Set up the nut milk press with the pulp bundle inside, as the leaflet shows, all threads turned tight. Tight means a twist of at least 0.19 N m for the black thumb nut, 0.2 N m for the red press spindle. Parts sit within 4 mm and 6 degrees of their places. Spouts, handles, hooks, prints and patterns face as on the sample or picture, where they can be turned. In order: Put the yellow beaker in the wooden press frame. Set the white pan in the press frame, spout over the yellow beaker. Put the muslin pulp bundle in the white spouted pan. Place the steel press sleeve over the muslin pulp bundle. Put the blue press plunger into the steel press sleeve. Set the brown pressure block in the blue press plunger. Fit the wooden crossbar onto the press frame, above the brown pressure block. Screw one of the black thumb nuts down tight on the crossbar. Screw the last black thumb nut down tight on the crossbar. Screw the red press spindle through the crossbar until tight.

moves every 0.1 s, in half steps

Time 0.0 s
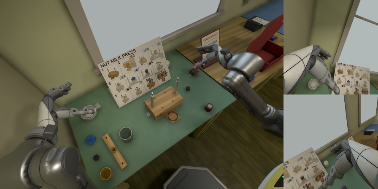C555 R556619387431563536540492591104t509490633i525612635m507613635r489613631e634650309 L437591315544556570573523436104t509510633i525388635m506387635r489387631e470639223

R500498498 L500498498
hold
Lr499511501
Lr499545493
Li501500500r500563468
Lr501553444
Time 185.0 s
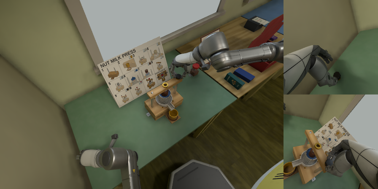C555 R534637375500600500411500546021t515531634i526567635m508568635r489545561e645601368 L421679287476596514597524502059t512487634i526412636m507411636r489457571e490645197

R500498498500538500500t505542480r500502499
R500498498500538500500t505542481e475516495
R501498496500538500500t505542481
R501498496500538500500t505542481
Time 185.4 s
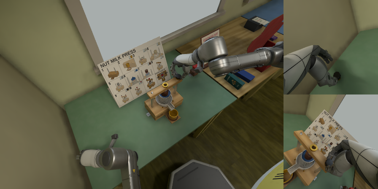C555 R534637375500600500426500567021t515531634i526567635m508568635r489547560e641604366 L421679287476596514597524502059t512487634i526412636m507411636r489457571e490645197

R500498498500538500500t505542480
R500498498500536498500t505542480
R501498496502526498500t505542480
Rt506542480m497478489
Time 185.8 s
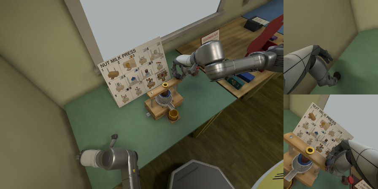C555 R534637375500600500442500582021t515531634i527567635m509569635r489547560e635608365 L421679287476596514597524502059t512487634i526412636m507411636r489457571e490645197

R500498498t506542480i496480492
Rt506542480
Rt504532487i496485494m499483492
Rt501512497i498495498m500494498
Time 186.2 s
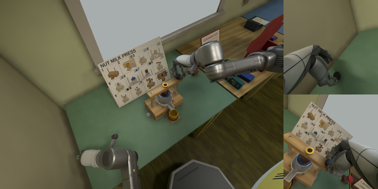C555 R534637375500600501443500582021t515531634i528567635m508569635r489547560e635608365 L422679287476596514597524502059t512487634i526412636m507411636r489457571e490645197

R500496498t500499500i499500500m500501500
Ri499501500
Ri499501500
Rt500500499i500501500m500500499
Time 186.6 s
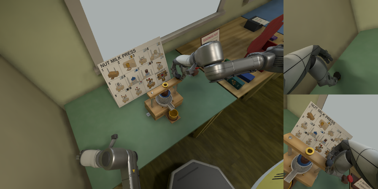C555 R534637375500600501444500583025t515528634i527569636m508571636r489547560e635608365 L421679287476596514597524502059t512487634i526412636m507411636r489457571e490645197

Rt500498500i500503500m500502500
Rt499495500i500507500m500506500r500499503
Rt499493500i499510500m499509500r500497506
Rt499493500i499509500m499509500r500497507
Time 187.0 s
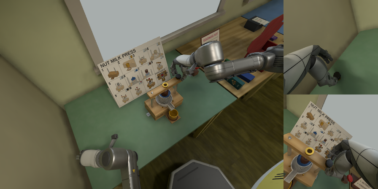C555 R534637375500600501444500583039t514523634i526577636m507578636r489545564e634608365 L421679287476596514597524502059t512487634i526412636m507411636r489457571e490645197

Rt499496500m499505500r500498507
Rr500499505
R502494498t500501500m500499500 L502498498498500498500t500498500i500502500m500502500
R502478498t500497500i500503500m500503500 L500506500494500491500t501495500i500505500m500505500
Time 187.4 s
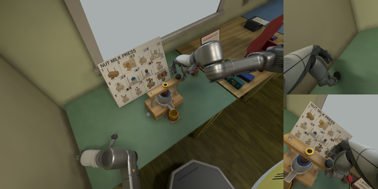C555 R534636375500600501444500583044t514520634i526581636m507581636r489543570e634608365 L421679286478597513597522502057t513486634i526413636m507412636r489457571e490645198

R505462503500498500500t499494500i500507500m500506500r500500501 L498512502490500481500t501495500i500505500m500506500
R525464526504492501500t498490500i500510500m500510500 L496516501485500474500t501495500i500505500m500506500
R547480549505484503500t498489500i500511500m500511500 L498518502485500474500t501496501i500505500m500506500
R563504569509480504500t498490500i500510500m500510500e591476503 L500520502486500479500i500505500m500506500
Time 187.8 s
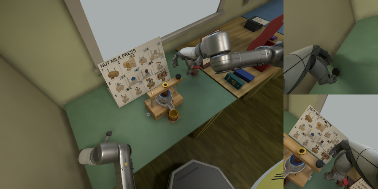C555 R540631382499600504438497578067t512509634i526593636m507593636r489543571e641604367 L421684287495600503600505501044t514480634i526419636m507420636r489457571e486644203

R570524576511478504500i500506500e599480494 L502522502489500483500t501496500i500505500m500506500
R571534578511478504500 L502524500t501495500i500505500m500506500
R570538576512478502500 L502524498t501495500i500505500m500506500
R570542576512478502500 L501518496t501495500i500506500m500506500
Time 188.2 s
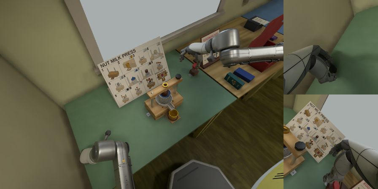C555 R554638399496599512426489566076t511505634i526597636m507597636r489543571e661600364 L421689287500600500600500500032t514475634i526426636m507428636r489457571e485644206

R568542574512478502500 L500508498t501495500i500506500m500506500
R568544576512478502500 Lt501495500i500506500m500506500
R566546575514478501500 L502500498t500499500i500506500m500501500
R564550573514478501500 Li500506500
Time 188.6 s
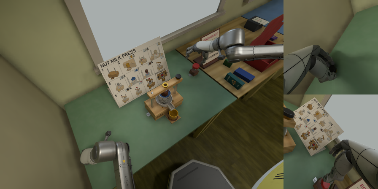C555 R568648416493598520416483552076t511505634i526597636m507597636r489543571e674597361 L421690287500600500600500500025t515473635i526433636m507431636r489457571e485644206

R561550568512478501500 Lt500497500i500501500m500503499
R555550561512482501500e514482501 Lt501487497i499503498m500507497r500500499
R543548548510484500500 Lt502480495i498506497m500509496r500500497
R527548528506490499500 Lt502481494i499508497m500509496
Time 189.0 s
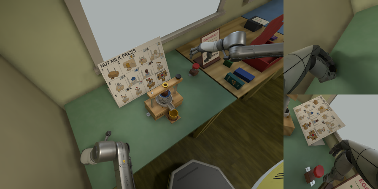C555 R578659428490596526410480539076t511505634i526597636m507597636r489543571e678593360 L421690287500600500600500500022t515471634i525433635m507432636r489457569e485645206

R512540513 Lt502482495m499510497r500500497
R503526503502500500500 Lt502482495i499509497m499510496r500500497
R500510498 Lt502481495r500500497
R501502496 Lt502481495m500511496r500500497
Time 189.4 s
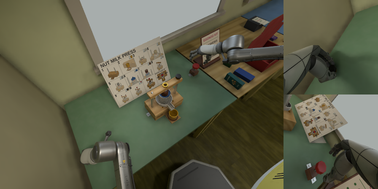C555 R579664429490596526410480538076t511505634i526597636m507597636r489543571e677596359 L421690287500600500600500500022t515471634i526433635m507432636r489457566e485645206

Lt502480495r500499497
Lt502480495r500499497
Lt502479494i498509497r500499497
Lt502479493m499512495r500499498
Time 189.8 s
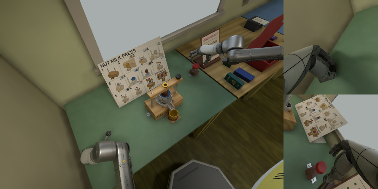C555 R579664429490596526410480538076t511505634i526597636m507597636r489543571e677596359 L421690287500600500600500500022t515471634i526433635m507432636r489455562e485645206

Lt502478493i498510497
R498496498 L498500498t502478493r500498499
L498502498t502478494
Lt502477493
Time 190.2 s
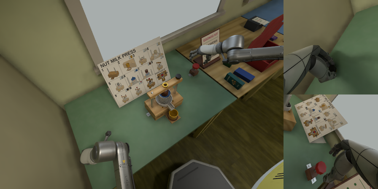C555 R579664429490596526410480538076t511505634i526597636m507597636r489543571e677596359 L421690287500600500600500500021t515471634i526433635m507433636r489453560e485645206

R498498498 Lt502476493i498511497m499513495
Lt502476493
Lt502476493
L500490498t502476492
L504470499500502500500t502476492
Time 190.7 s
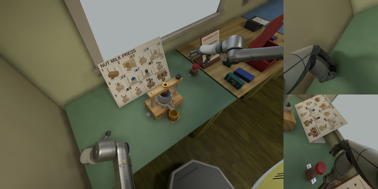C555 R578664429490596526410480538076t511505634i526597636m507597636r489543571e677596359 L421688287500600500600500500021t515471634i526434636m506433636r489453560e485644206

L516450512500506500500t502476492e485492503
L537438530500512500500t502476492i498511496e485494513
L556434547500516500500t502476493m500513494e489498524
L566434555500518498500t502476493
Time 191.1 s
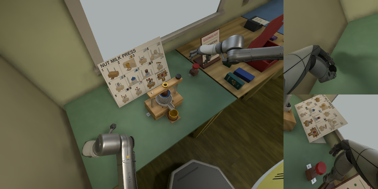C555 R578664429490596527410480538076t511505634i526597636m507597636r489543571e677596359 L430676294499600500600501491021t515471634i526434635m506433636r489453560e483644208

L571436560500518498500t502476493
L573438560500518500500t502476492
L573440560500518500500t502476492e494502558
L575442563500520498500t502476492e491500563
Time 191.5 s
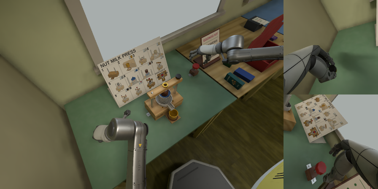C555 R578664429490596526410480538076t511505634i526597636m507597636r489543571e677596359 L445663307499600500598501478021t515471634i526434635m506433636r489453560e482645217

L575442563500520498500t501476492e493500570
L575442563500520498500t501476493e498498575
L575444563500520500500t501476493e501496580
L575444563500518500500t501476493e505492585
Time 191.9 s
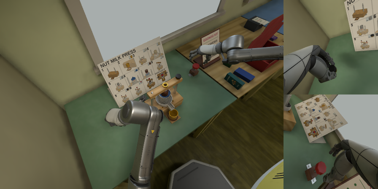C555 R578664429490596526410480538076t511505634i526597636m507597636r489543571e677596359 L460652320499600500593501464021t515471634i526434635m506433636r489453560e482644232

L575446563500518498500t501476492e506490587
L573446560500518498500t501476492e541502595
L573448560500518498500t501476493e612524610
L575448561500518500500t501476493e647522617
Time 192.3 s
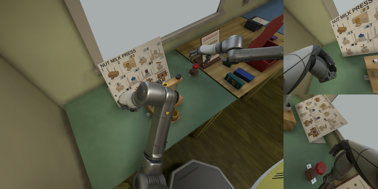C555 R578664429490596526410480538076t511505634i526597636m507597636r489543571e677596359 L476641334500600500588500453021t515471634i526434635m506433636r489453560e493646252

L577452561500518500500t501476493e633502606
L577452563500518500500t501476492e603486593
L571458560500518500500t501476492e576478577
L565468553500516502500t501476493e551476560
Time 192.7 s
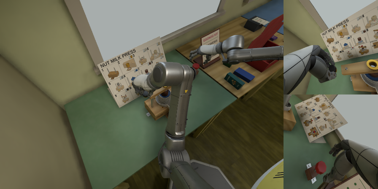C555 R579664429490596526410480538076t511505634i526597636m507597636r489543571e677596359 L492631347500600500581500441021t515471634i526434635m506433636r489453560e516644272

L552484542500512500500t501476493e523482536
L533506525t501476493e496494509
L516520512t501476492e481502494
L504518501t501476492e478502489
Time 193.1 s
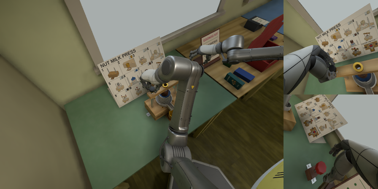C555 R578664429490596526410480538076t511505634i526597636m507597636r489543571e677596359 L499633353500600499579500438021t515471634i526434635m506433636r489453560e517642275

L498506498502500500500t501476493e481500494
Lt501476493
Lt501476493
Lt501476492
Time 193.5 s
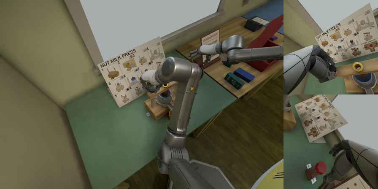C555 R579664429490596526410480538076t511505634i526597636m507597636r489543571e677596359 L498633353500600500579500438021t515471634i526434635m506433636r489453560e515643274

Lt501476492
Lt501476492
Lt500476493
L497498495t500476493
Lt500476493
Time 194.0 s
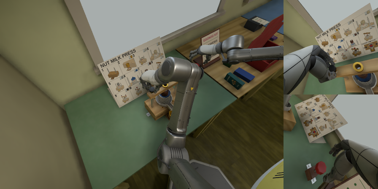C555 R578664429490596526410480538076t511505634i526597636m507597636r489543571e677596359 L498633353500600500579500438021t515471634i526434635m506433636r489453560e515643274

Lt500476493
Lt500476492
Lt500476492
Lt500476492
L501500496498500502500t500476493
L501504496t500476493
L500504498t500476493
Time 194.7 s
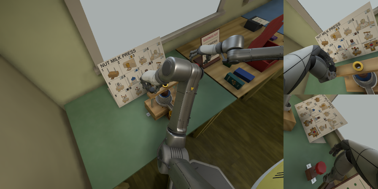C555 R579664429490596526410480538076t511505634i526597636m507597636r489543571e677596359 L498634353499600499579500438021t515471634i526434635m506433636r489453560e515643274

L500504498t500476493
L501504496t500476492
L499506496t500476492
L498506498t500476492
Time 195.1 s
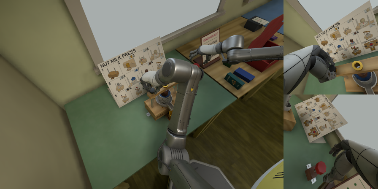C555 R579664429490596526410480538076t511505634i526597636m507597636r489543571e677596359 L498635353499600499579500438021t515471634i526434635m506433636r489453560e515643273

L498504498t500476493
L499504496t500476493
L499502496t500476493
Lt500476492
Lt500476493
L499500496t500476493
Lt499476493
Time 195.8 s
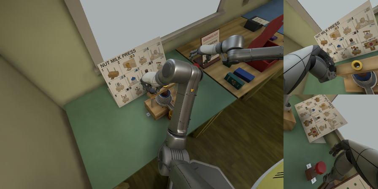C555 R579664429490596526410480538076t511505634i526597636m507597636r489543571e677596359 L499636353499600499579500438021t515471634i526434635m506433636r489453560e515644273

L499500496500502502500t499476493
L499502496500512502500t499476493
L499502496500526500500t499476493
L499502496500532498500t499476493
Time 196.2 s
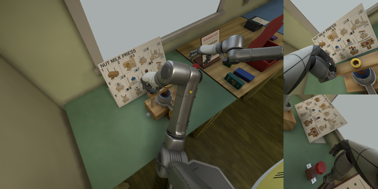C555 R579664429490596526410480538076t511505634i526597636m507597636r489543571e677596359 L499636353498600499571501429021t515471634i526434635m506433636r489453560e513644271

L499504496500534500500t499476493
L499504496500534500500t499476493e455500480
L499502496500536500500t499476493e437494478
L497502495500536498500t499476493e431490477
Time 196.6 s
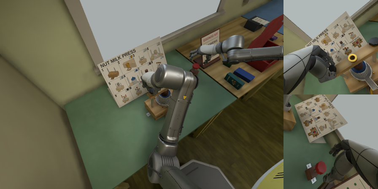C555 R579664429490596526410480538076t511505634i526597636m507597636r489543571e677596359 L499636353497600499551501414021t515471634i526434635m506433636r489453560e505644267

L497502495500534498500t499476493e431488477
L497504495500534500500t499476493
L499504496500534500500t499476493
L497502495500534498500t499476493
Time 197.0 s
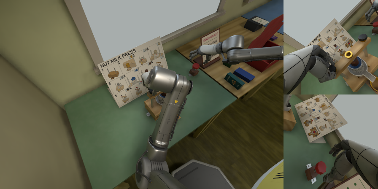C555 R579664429490596526410480538076t511505634i526597636m507597636r489543571e677596359 L499636353497600500529501404021t515471634i526434635m506433636r489453560e494642263

L497502495500534498500t499476493
L497504495500536500500t499476493
L497504495500534500500t499476493
L497502495500522498500t499476493
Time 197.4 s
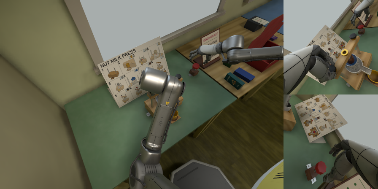C555 R579664429490596526410480538076t511505634i526597636m507597636r489543571e677596359 L499636353498600500505500400021t515471634i526434635m506433636r489453560e489641261

Lt499476493
L497502495500502500500t499476492
Lt499476493
Lt498476492
L497500495t498476492
L497496495t498476492
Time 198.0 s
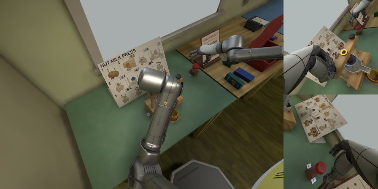C555 R579664429490596526410480538076t511505634i526597636m507597636r489543571e677596359 L499636353498600500504500400021t515470634i526433635m506433636r489453560e488640261

Lt498477492
L497496497t498477492
Lt498477492
Lt498477493
Lt498481495i498509497m500510496
L498498508t499493498i499503499m500504498
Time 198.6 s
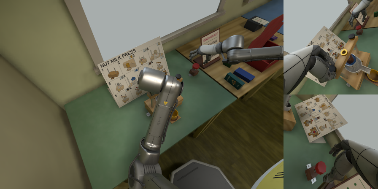C555 R579664429490596526410480538076t511505634i526597636m507597636r489543571e677596359 L499636353498600500504500400022t515471634i526434635m507433636r489453560e488640261

L498500520t500501500i500499500m499500500
L489500522500498500500m500498500
L482502519500494500500i501497501
L480502518502492500500t501493499i500498500m500497500
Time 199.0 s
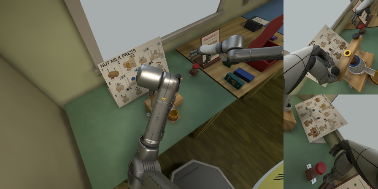C555 R578664429490596527410480538076t511505634i526597636m507597636r489543571e676596359 L496636356498600499507500400033t513481635i526432635m506432635r489453560e488639263

L484500519502492498500t501493499i500497500m500497500
L492500521502492498500t501494499i500492500m500492500r500501503
L500500520502492500500t501497498i500489500m500489500r500502506
L508500520502490500500t500498499i500490500m500490500r500503507
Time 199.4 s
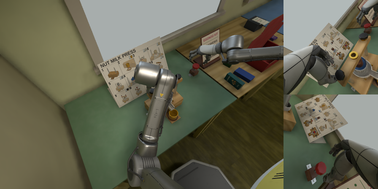C555 R578664429490596526410480538076t511505634i526597636m507597636r489543571e677596359 L494637361498600500512500401042t513481634i526423635m506422635r489455565e488638266

L514498519502490500500r500502507
L521498515502490498500
L529498508502490498500r500500503
L533498499500490500500t499504500
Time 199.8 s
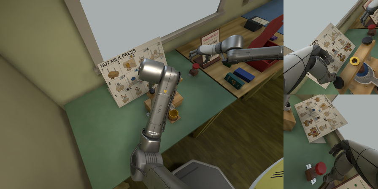C555 R578664429490596526410480538076t511505634i526597636m507597636r489543571e677596359 L497637364499600500518500402037t515472633i526419635m506419635r489456571e490638269

L528498492500490500500t499509501
L520500484500490500500t498512501
L513502478502490500500t498514501
L503502474500492500500t497516502
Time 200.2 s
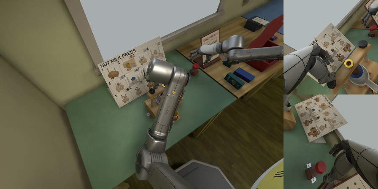C555 R579664429490596526410480538076t511505634i526597636m507597636r489543571e677596359 L501636362498600501524501403035t515470632i526419635m506419635r489456571e494639269

L498502471500492500500t497519502
L488502469500492500500t496522502
L478502469500492500500t496523501
L469502475500492500500t498515500
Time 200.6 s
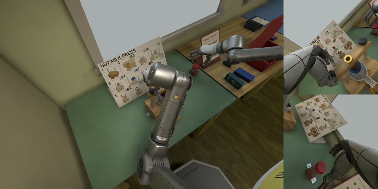C555 R579664429490596527410480538076t511505634i526597636m507597636r489543571e677596359 L499637357499600500531501405057t512492634i526419635m506419635r489456571e495641266

L472502486500492500500t500500501
L480498496500492500500t502489500
L484498501500492500500t502486500
L482496506500492500500
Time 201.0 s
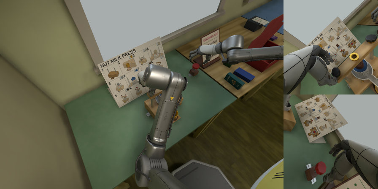C555 R579664429490596526410480538076t511505634i526597636m507597636r489543571e677596359 L495637356499600500536500407051t513486634i526419635m506419635r489456571e494641265

L479498510500492500500t501493500
L485498515500492500500t502491500
L490498520502492500500t502489499
L501498523502492500500t502488499e494488517
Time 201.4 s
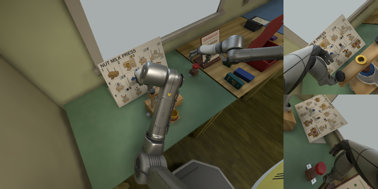C555 R578664429490596527410480538076t511505634i526597636m507597636r489543571e677596359 L491637359499600500541500409049t513484634i526419635m506419635r489456571e494640267

L512498521500490500500t502487499e490486518
L521496517500490500500t502491499e492486517
L527498510500490500500t500498500e497490514
L524498501502492498500t500502500
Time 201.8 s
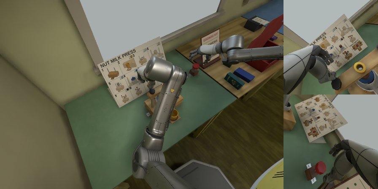C555 R579664429490596526410480538076t511505634i526597636m507597636r489543571e677596359 L495637363499600499547500412035t515470633i526419635m506419635r489456571e492637270

L520498494502492498500t499506501
L517498487500490500500t499508501e507502504
L514500483500490500500t498511502e498500502
L509500477500492500500t498513502e497502495
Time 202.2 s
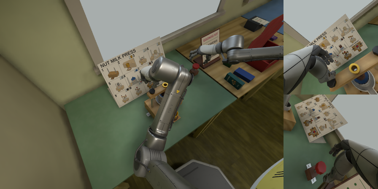C555 R579664429490596526410480538076t511505634i526597636m507597636r489543571e677596359 L498637362499600500553501415032t516467632i526419635m506419635r489456571e493638271

L504500470500492500500t497517502
L497500467500492500500t496521502
L487500465498492500500t496525503
L473502466498492500500t496525502
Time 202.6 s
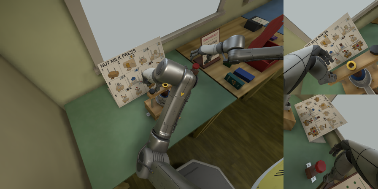C555 R580664429489596526410480538076t511505634i526597636m507597636r489543571e677596359 L499636358500600500558500419049t513484634i526419635m506419635r489456571e494639269

L463502472500492500500t497517500
L470502487500494500500t500501500
L478500499500494500500t502490500
L484498507500492500500t502488500
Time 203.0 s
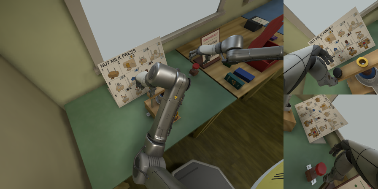C555 R578664429490596526410480538076t511505634i526597636m507597636r489543571e676596359 L492637355500600500562500422052t512487634i526419635m506419635r489456571e492640267

L486496509500492500500
L487496512500492500500t501491499
L488498516500492500500t502488499
L493498515t503485499
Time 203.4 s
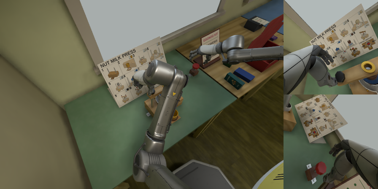C555 R578663429490596527410480538076t511505634i526597636m507597636r489543571e677596359 L489637357500600499566500425053t512488634i526419635m506419635r489456571e492639269

Lt503483499
L507496506t502486499
hold
hold
